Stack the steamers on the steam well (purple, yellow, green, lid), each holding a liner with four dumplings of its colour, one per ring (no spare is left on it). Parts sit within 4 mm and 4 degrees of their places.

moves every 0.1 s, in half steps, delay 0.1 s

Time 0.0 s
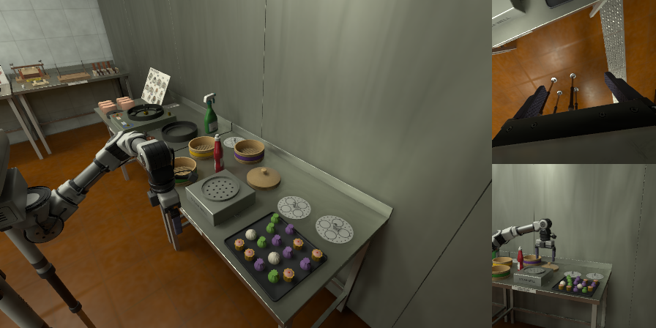C534 R440642386500600500556500417110e385613452

hold
R500494500
R500482500e500482500
R500466500e500464500
R498452499e500454500
R500446500e499452497
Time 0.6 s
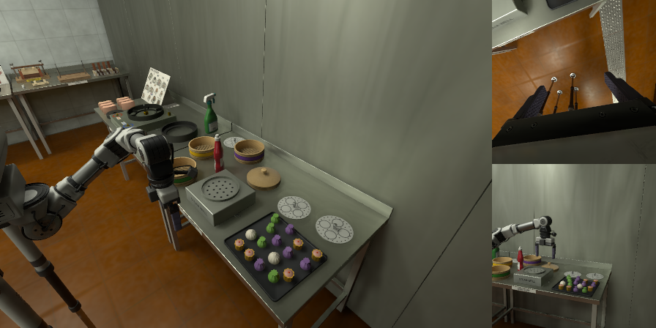C534 R440637387500600500556500417110e385609452

R500450500e499454497
R500458500e500458500
R500466500e501462503
R500480500e502472504
R500494500
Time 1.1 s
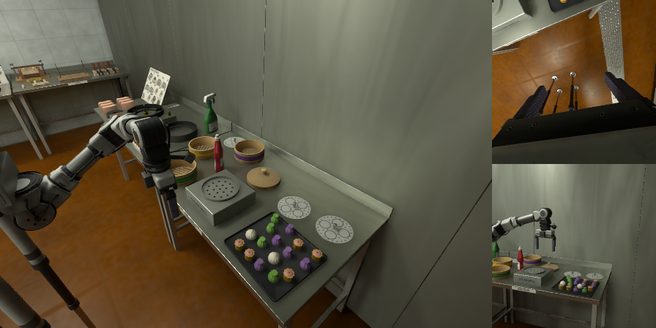C534 R440625387500600500556500417110e384597452

hold
hold
hold
hold
B502501500
B507504500
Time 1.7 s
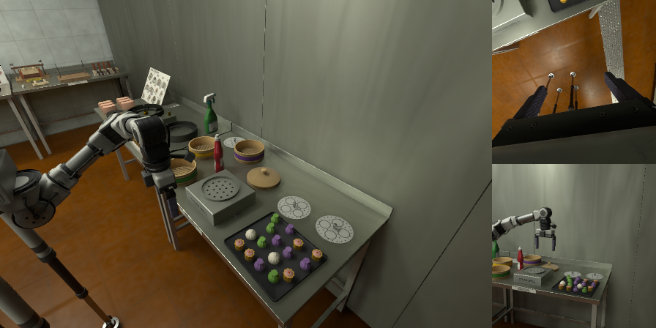C534 R440625386500600500556500417110e385596452

B514508500
B523512500
B531516500
B538520500
B543523500
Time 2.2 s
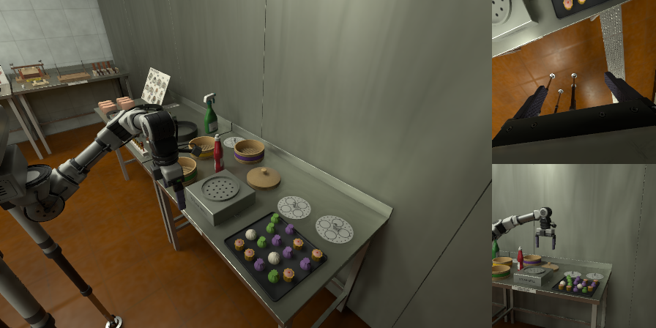C534 R445625395500600500556500417110e390596461

B548526500
B553528500
B557530500
B560532500
B562533499
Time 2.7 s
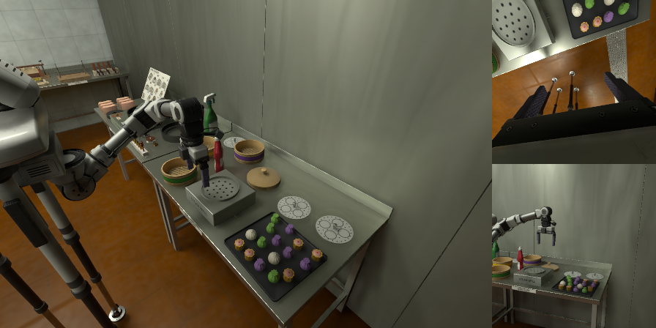C534 R459625422500600500556500417110e404596488

B563533499
B563533500
B561532500
B559531500
B556530500
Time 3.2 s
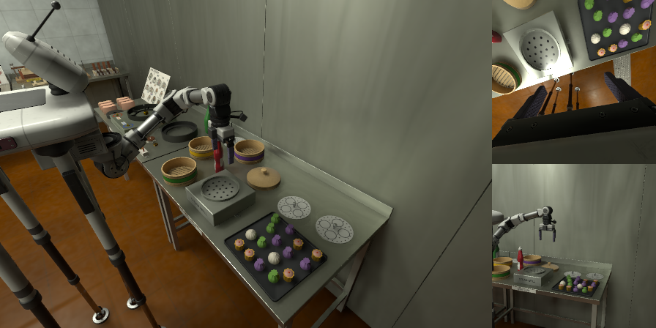C534 R478625455500600500556500417110e422596521

B552528500
B547525500
B541522500
B535518500
B528515500
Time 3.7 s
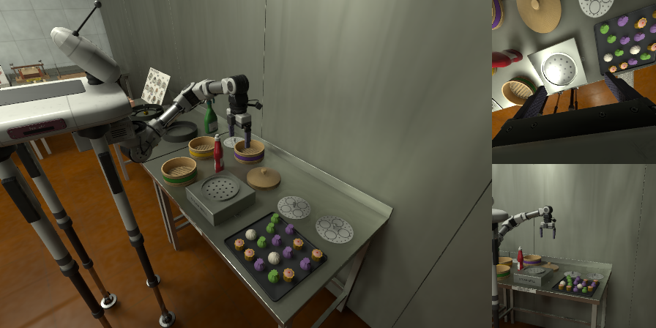C534 R491625480500600500556500417110e437596548

B521511500
B513507500
hold
hold
hold
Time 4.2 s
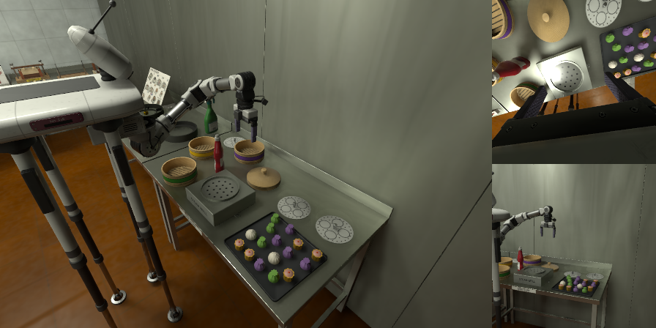C534 R498625492500600500556500417110e442596557

R500488504500500500460 B501500500
R500478514500500500460
R495484542500498500460
R488498572500494500500
R484514596500492500500
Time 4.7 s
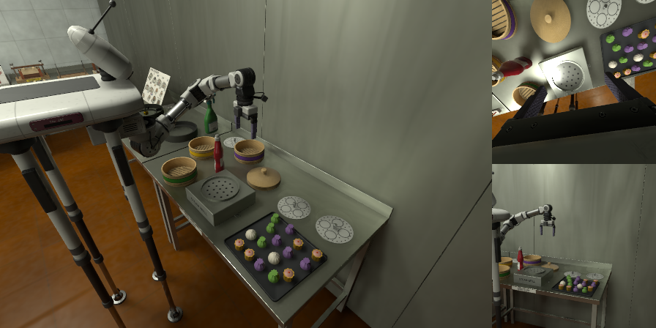C534 R498622493500600500556500417110e440595559

R485528606500490500500
R487538607500490500460
R486542605500490500460
R486542605502490501460
R486544605502488501468
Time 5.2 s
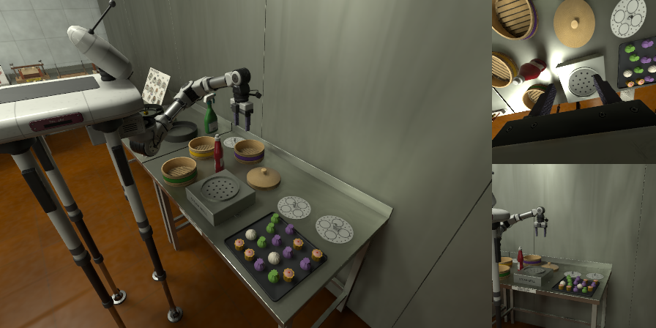C534 R494629522501600499563499423064e426603575

R486546605502488501500e441526541
R485546604500490500500e430504532
R486546602500490500500e434502527
R486546602500490500500
R486548602502490501500
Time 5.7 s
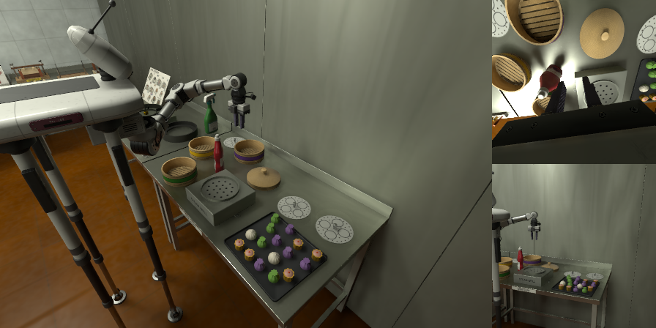C534 R490641550501600500571499429032e410608585

R486550602502488501500
R486550602500488500500
R486552602500488500500
R488556599500490500500
R488560594502490501500
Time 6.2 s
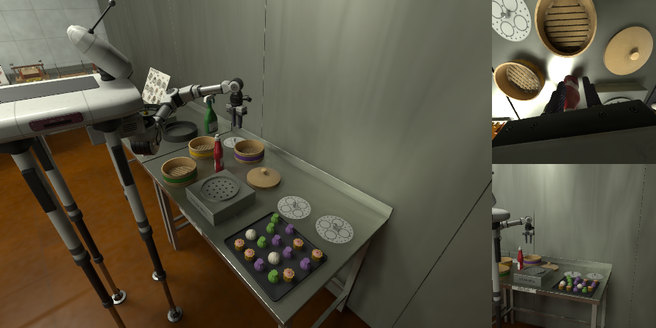C534 R487653575500600500577500436032e399617591

R487568589502488501500
R489576582501488498500
R490586572501490498500
R493594557500490500500
R496594537502490501500
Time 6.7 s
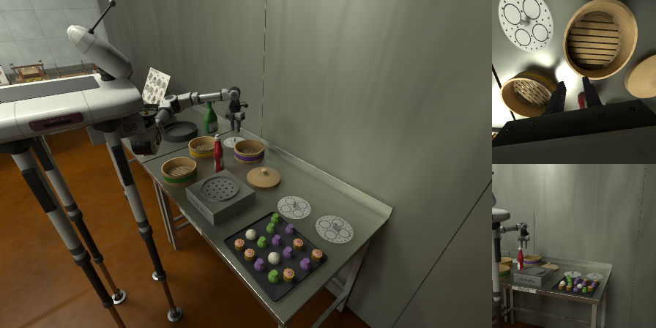C534 R483674601500600500583500445032e394627594

R496586521503492499500
R497564508501494498500
R499540502500496500500
R500518500
hold
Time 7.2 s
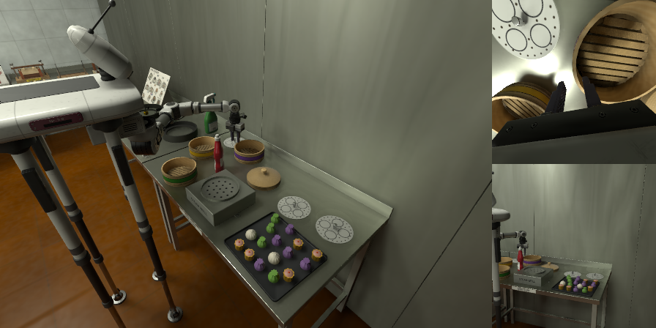C534 R483693606500600500587500450032e393637595

hold
hold
hold
R506512501
R511524505
R511532505
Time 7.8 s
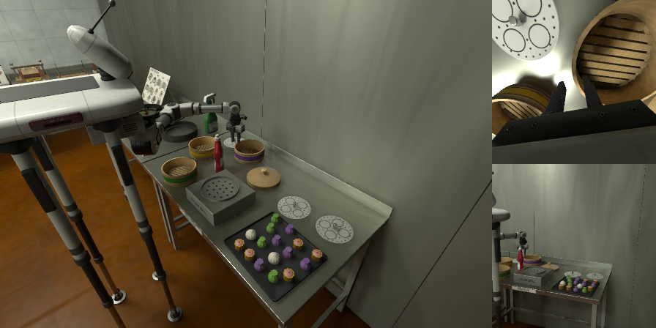C534 R483696607500600500587500451032e393638595

R507532504
R502530501501500498500
R500528500
R500520500
R500512500
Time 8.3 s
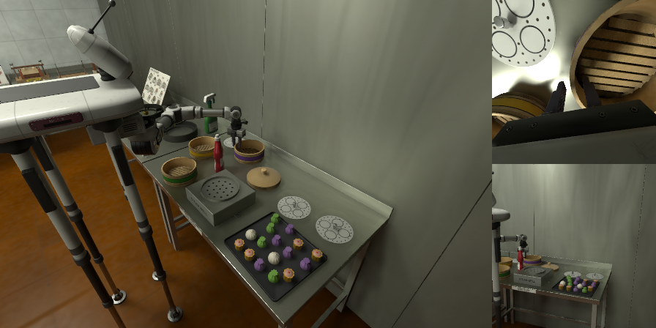C534 R485703607500600500587500451032e394642595

R500506500
hold
hold
hold
R500500500500500500468
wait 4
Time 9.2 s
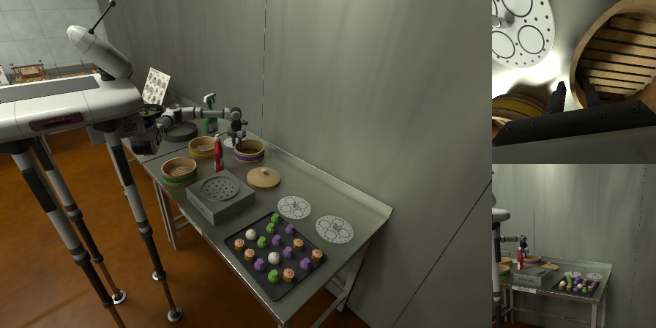C534 R485705607501600501587500451031e394642595

hold
hold
hold
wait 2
R501488498
R501470498
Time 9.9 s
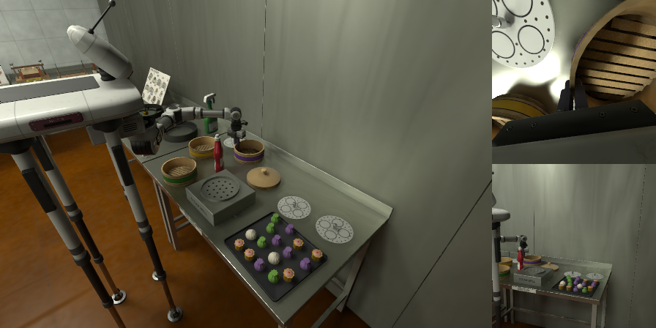C534 R485705607500600501587500451005e394642595

R504438498498504499500
R506412494498508499500
R515398483499514497500
R522396472499518497500
R530404455498518499500
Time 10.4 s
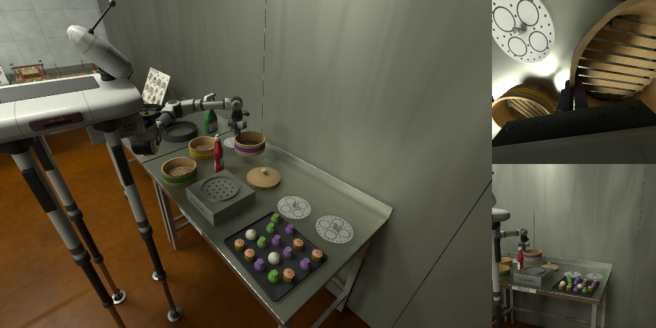C534 R486688606500600501584500446005e396634594

R533414440500518500500
R527434420500520500500
R517452402498520499500
R503470393498518499500
R491480390499518497500
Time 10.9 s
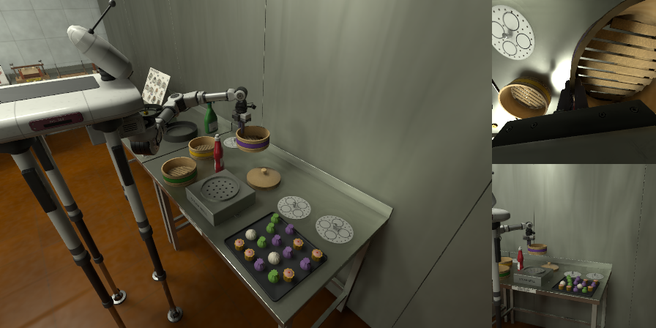C534 R493668587500600501573501431005e403623592

R478488392498518499500e497502501
R468492393498518499500e497502501
R461494396498520499500
R456496397498520499500
R452498397497518501500
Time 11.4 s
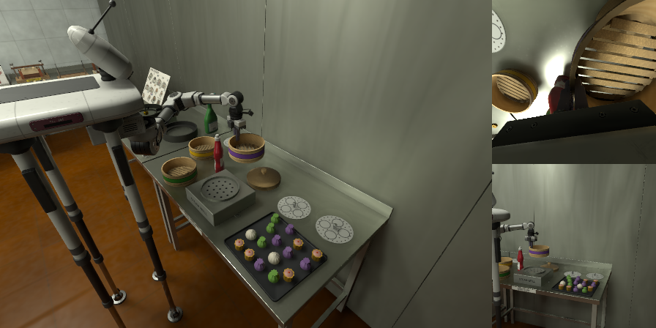C534 R486665559501600502559501420005e403621591

R449500397496518500500
R447504401496518500500
R443508403497520501500
R442512405498520499500
R442518407498518499500
